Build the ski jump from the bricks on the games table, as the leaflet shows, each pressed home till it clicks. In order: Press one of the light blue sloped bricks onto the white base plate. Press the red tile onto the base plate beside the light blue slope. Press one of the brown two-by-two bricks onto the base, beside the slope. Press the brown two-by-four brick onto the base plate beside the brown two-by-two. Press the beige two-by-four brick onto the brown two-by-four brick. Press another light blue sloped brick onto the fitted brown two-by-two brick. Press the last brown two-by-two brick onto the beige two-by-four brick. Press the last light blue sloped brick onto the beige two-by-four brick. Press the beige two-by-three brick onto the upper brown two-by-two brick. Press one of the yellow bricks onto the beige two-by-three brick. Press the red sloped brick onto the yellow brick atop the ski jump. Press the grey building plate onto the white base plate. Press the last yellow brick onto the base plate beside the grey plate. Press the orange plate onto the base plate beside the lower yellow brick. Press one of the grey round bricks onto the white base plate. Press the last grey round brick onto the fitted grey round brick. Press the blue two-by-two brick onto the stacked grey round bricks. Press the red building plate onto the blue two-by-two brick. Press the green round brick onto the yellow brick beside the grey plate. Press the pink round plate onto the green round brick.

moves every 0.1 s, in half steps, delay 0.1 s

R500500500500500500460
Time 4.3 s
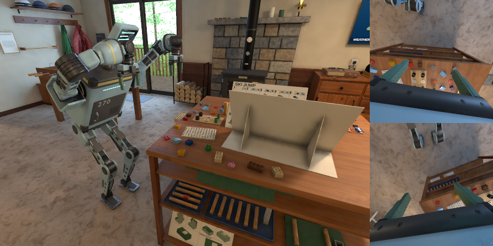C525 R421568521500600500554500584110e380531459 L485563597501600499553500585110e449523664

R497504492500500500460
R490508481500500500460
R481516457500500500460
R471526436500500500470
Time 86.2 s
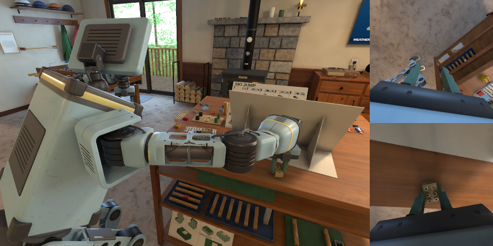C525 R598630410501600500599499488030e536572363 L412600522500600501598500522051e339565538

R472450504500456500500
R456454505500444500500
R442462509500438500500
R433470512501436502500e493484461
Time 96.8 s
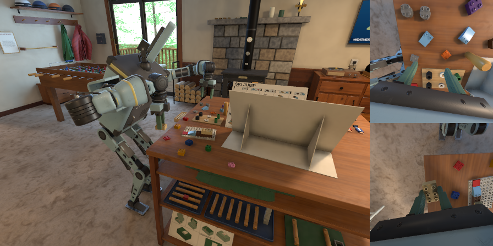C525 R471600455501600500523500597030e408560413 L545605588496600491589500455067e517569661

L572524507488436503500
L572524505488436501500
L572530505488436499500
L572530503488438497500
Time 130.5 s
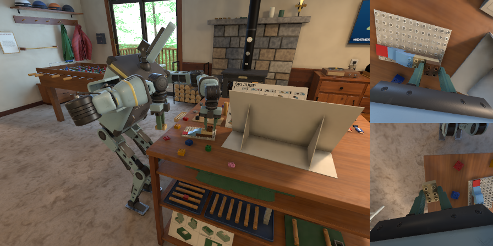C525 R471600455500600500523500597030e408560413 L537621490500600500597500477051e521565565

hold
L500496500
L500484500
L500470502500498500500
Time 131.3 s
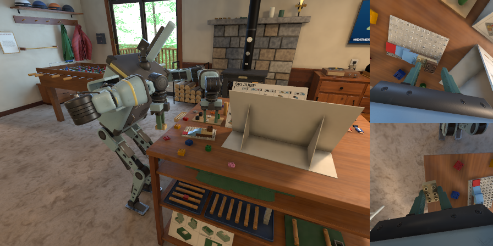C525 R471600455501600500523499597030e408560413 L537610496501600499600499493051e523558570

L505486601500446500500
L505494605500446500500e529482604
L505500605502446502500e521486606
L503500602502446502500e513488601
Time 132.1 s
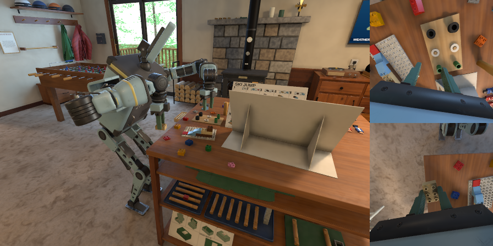C525 R471600455501600500523499597030e408560413 L539607540501600499573500568051e533552614

L505500603502444500500e481498597
L505500603502446500500e475500597
L505500603500446500500e469506596
L505500603500446500500e464510594
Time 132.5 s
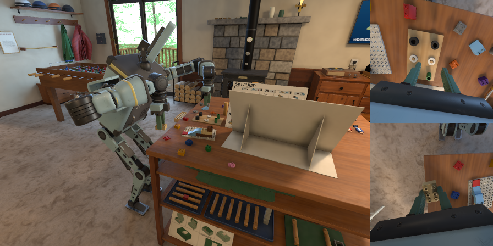C525 R471599455501600500523499597030e408560413 L540607565501600499534500594051e527553641

L505500603502446500500e458510591
L503502600502448500500
L503510598500448500500
L505518597500446500500
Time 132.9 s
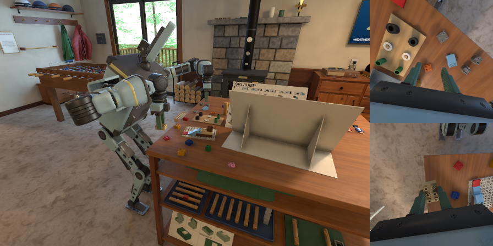C525 R471600455501600500523499597030e408560413 L540608584501600500499500600051e520556656

L504538582502448502500
L502556562502454500500
L502560536500462500500
L501554516500470500500
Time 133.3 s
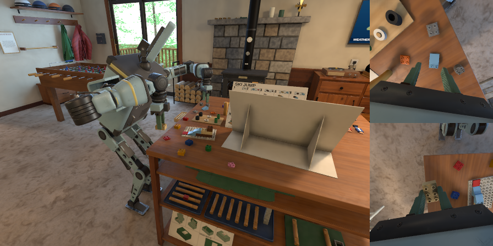C525 R471600455501600500523499597030e408560413 L541617601500600500463500593051e510563670

L500542504500484500500
L500528500
L500512500
L500504500
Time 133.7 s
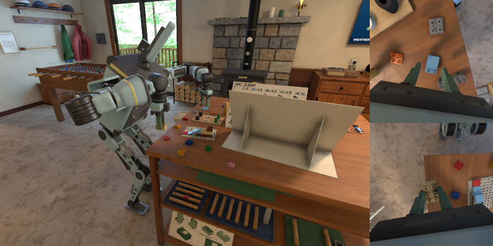C525 R471600455500600500523500597030e408560413 L541625602500600500453500588051e508566671

hold
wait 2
L500506502500498500500
L502514504
L502524504500498500500
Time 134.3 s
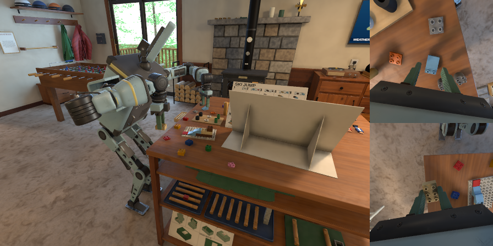C525 R471600455501600500523500597030e408560413 L541626602500600500453500588051e508566671

L500528502
L500524500e504498498
L500514500
L500506500
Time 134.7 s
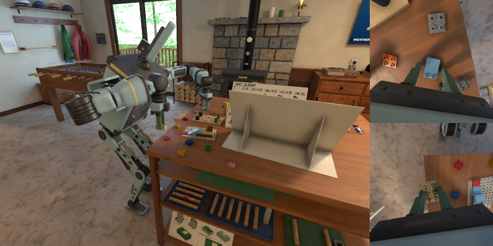C525 R471599455501600500523500597030e408560413 L542631603500600500452500588051e508567671

hold
hold
L500500500500500500460
L500500500500500500460
L500500500500500500460
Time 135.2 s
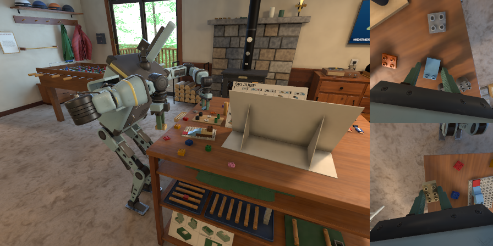C525 R471600455500600500523500597030e408560413 L541632603500600500452500588042e508567671

L500500500500500500465
hold
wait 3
L500484500
L500464496500502500500
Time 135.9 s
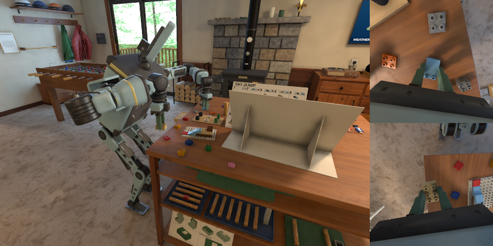C525 R471600455500600500523500597030e408560413 L541632603500600500452500588031e508567671

L499440486500508500500
L496424470502514502500
L492428443502516502500
L490444417500518500500e548460437
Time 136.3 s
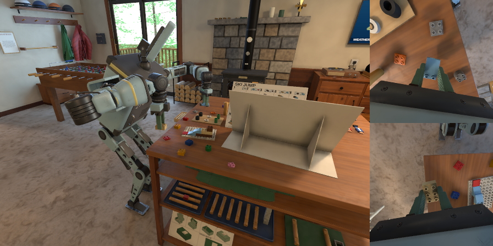C525 R471600455500600500523500597030e408560413 L541620599500600500457500590031e510564670

L489464401500518500500e553456423
L487478395500518500500
L485488393500518500500
L485490393498518500500
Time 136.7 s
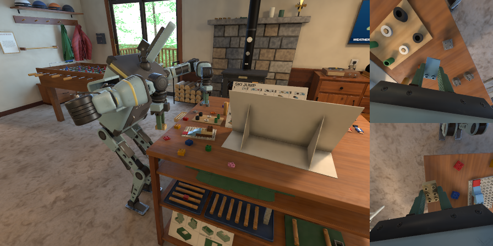C525 R471599455500600500523500597030e408560413 L539611579500600501470499595031e521555653

L485490393498518500500
L485490393498520500500e529480400
L485490393500520500500e523482395
L485490393500518500500e515484393
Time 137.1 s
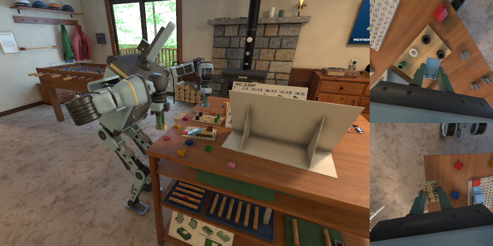C525 R471600455500600500523500597030e408560413 L535608553500600501486499599031e531551626

L485490393498518500500
L485490393498518500500
L485490393498518500500
L485490393500518500500e487496395
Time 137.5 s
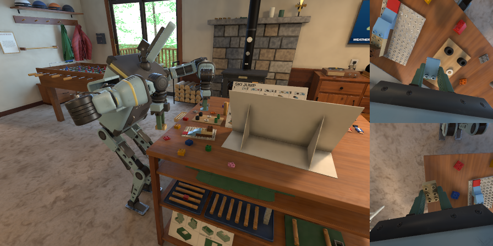C525 R471600455500600500523500597030e408560413 L532606529500600501499499600031e532550602

L485490393500518500500e479496396
L485492393498518500500e473502396
L485500397498518500500e469512402
L488510405498518498500e464514405
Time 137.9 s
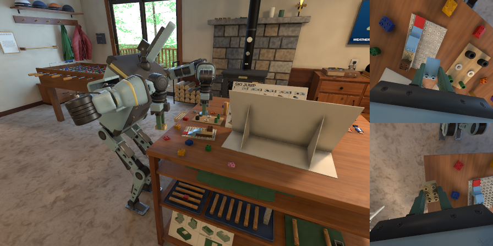C525 R471600455500600500523500597030e408560413 L529604508499600501511499599031e528549585

L491526431500514498500
L495540458500510500500
L499540482498506500500
L502530496
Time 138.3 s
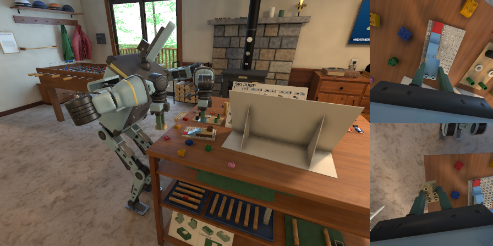C525 R471600455501600500523500597030e408560413 L527609493499600501522499598031e522554569

L502516500
hold
hold
hold
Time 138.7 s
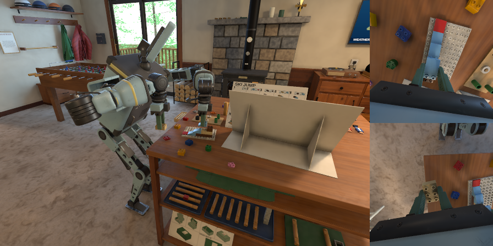C525 R471600455500600500523500597030e408560413 L527613492500600500523500597031e522556568

hold
L500502502
L500504502
L500512500
L500520500
L500522500
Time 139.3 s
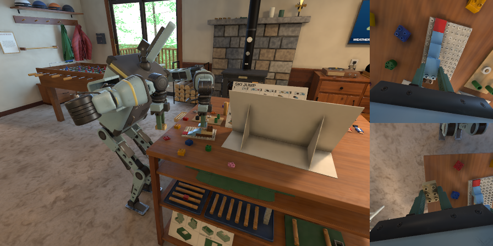C525 R471600455500600500523500597030e408560413 L527616492500600500523500597031e522558569

L502518500
L502510500
L502504500
hold
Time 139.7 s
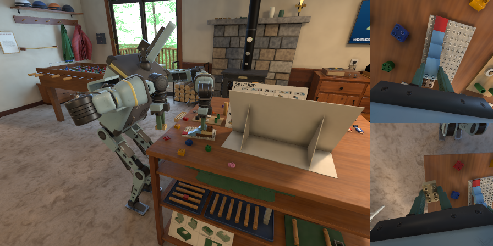C525 R471600455500600500523500597030e408560413 L527619492500600500523500597031e523559569

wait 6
L502500500500502500500
L502502500
L500504500
L500506500
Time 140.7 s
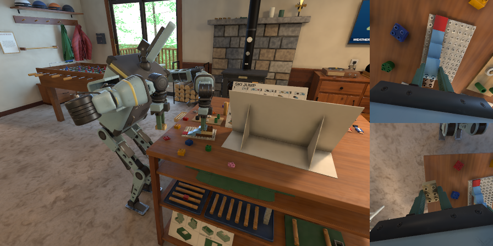C525 R471600455500600500523500597030e408560413 L528619492500600500524500597031e523559569

L500512500
L500516500
L500522500
L500530500
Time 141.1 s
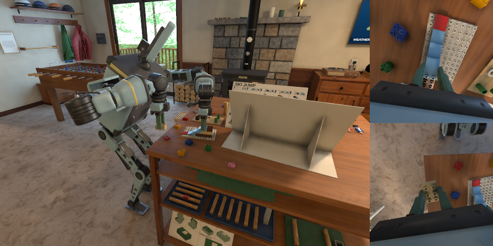C525 R470599455501600500523500597030e408560413 L528620492500600500523500597031e523561569

L500528500
hold
hold
L500514500e500500502
L500504500500500500520e500494500
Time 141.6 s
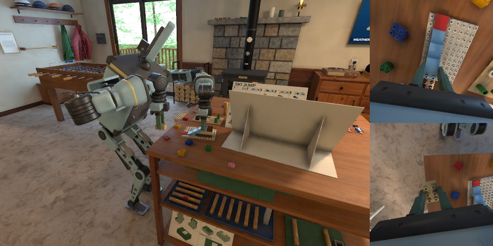C525 R470599455501600500523500597030e408560413 L528621492500600500523500597031e523561568

L500502500e500496500
hold
hold
R502500502 L500496500
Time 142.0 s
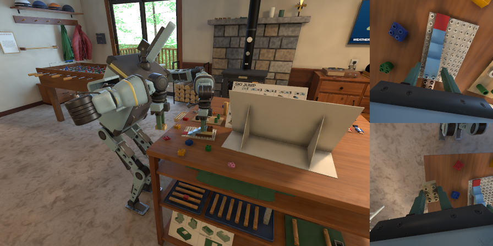C525 R471599455501600500523500597030e408560413 L528621492500600500523500597051e523560569

R514502507 L500484500
R529502516 L500470502
R550502527 L501454518500488500500
R570502539 L501444538500476500500
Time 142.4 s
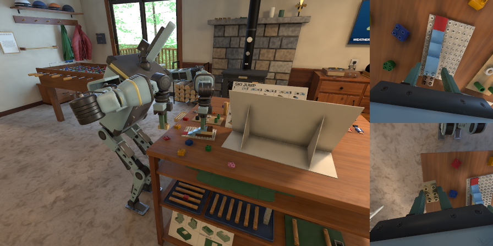C525 R477600458500600500523500597030e416559414 L527615494500600500520500598051e523557570

R583502548 L504450566500466500500e523460568
R593502550 L502466588500460500500e528462588
R595504553 L503480600500456500500e528472596
R593504552 L503486602500456502500e523480602
